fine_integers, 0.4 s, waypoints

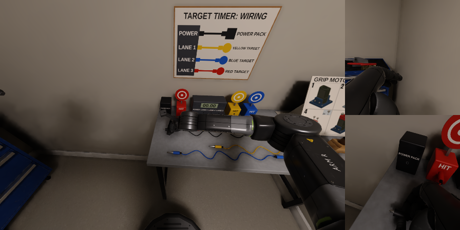R 524 25 11, -2 43 -90, 99 -9 -6, 2, tips 18 34 106, 18 58 108, 7 44 69, -10 41 61, -21 40 55. L 362 482 377, 78 16 -60, -9 -93 -36, 96, tips 15 12 123, 21 -106 124, 4 -106 125, -13 -107 122, -28 -104 102. Base. Head 0 38. Camera 114 2 501, 74 0 -67, 0 -100 0
52423,2500,1122,-20632,-18564,-3993,154,1760,3423,10600,1847,5755,10754,659,4399,6871,-959,4063,6092,-2083,4002,5543,36187,48163,37650,-25494,3465,-12115,9600,1502,1196,12309,2112,-10564,12424,397,-10617,12530,-1257,-10691,12154,-2815,-10436,10223,0,0,0,-4,6640

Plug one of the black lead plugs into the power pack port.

52904,2867,3132,-22901,-15187,-4459,0,1756,3732,10453,1856,5423,10571,660,4400,6475,-955,4153,5764,-2113,4074,5240,36189,48179,37629,-25497,3464,-12118,9600,1502,1195,12310,2112,-10562,12425,397,-10616,12531,-1257,-10692,12153,-2815,-10435,10223,9,-2,1,8,6635
